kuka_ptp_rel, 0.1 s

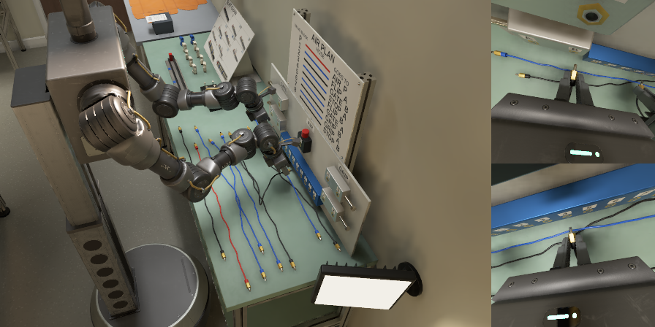R joints 24 -8 -28 73 30 -75 -1, 612 -78 69, 41 0 -91, 1 -100 0, 12. L joints 24 0 -26 87 7 -87 20, 610 120 125, 41 0 -91, 1 -100 0, 12. Torso joints 940. Base. Camera 146 -1047 1177, 22 67 -71, 95 -31 0

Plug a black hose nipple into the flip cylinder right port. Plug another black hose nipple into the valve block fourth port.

R: PTP_REL {A1 0.62, A2 -0.41, A3 0.70, A4 -1.23, A5 -0.58, A6 0.54, A7 0.03}
R: GRIP(0.3)
L: PTP_REL {A1 0.37, A2 -0.21, A3 0.88, A4 -0.86, A5 -0.33, A6 0.42, A7 -0.54}
L: GRIP(0.0)
